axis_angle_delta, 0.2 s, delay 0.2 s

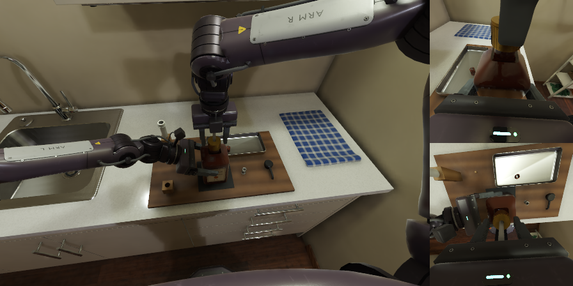R 478 -50 212, 0 0 -100, 0 -100 0, 54. L 479 -43 103, 0 -89 -45, -100 0 0, 88. Base. Camera 133 -9 610, 64 -8 -76, -12 -99 0

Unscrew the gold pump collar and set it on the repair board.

right position: -0.1 0.0 -1.1; rotation: -0.72 0.65 0.24 0.2; gripper: 2.8
left position: 0.0 0.0 0.0; rotation: 0.86 -0.48 -0.20 0.2; gripper: 7.6
base: 0.0 0.0 0.0
